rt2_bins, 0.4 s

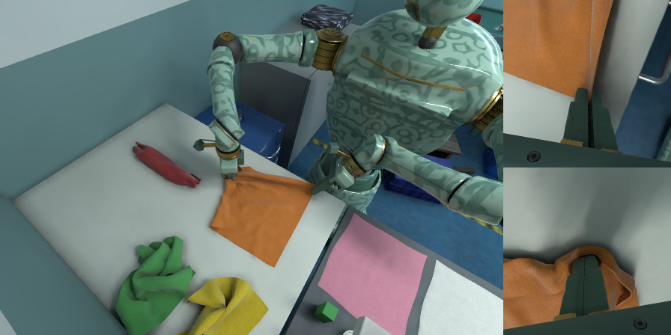R 543 -292 796, -1 0 -100, -75 -66 0, 0. L 420 -47 807, 45 -41 -79, -89 -23 -39, 2. Base. Camera 854 4 1405, -50 -34 -79, -61 79 4

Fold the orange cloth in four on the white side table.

0 116 135 149 128 128 128 204 128 128 128 128 128 128 248 128 128 128
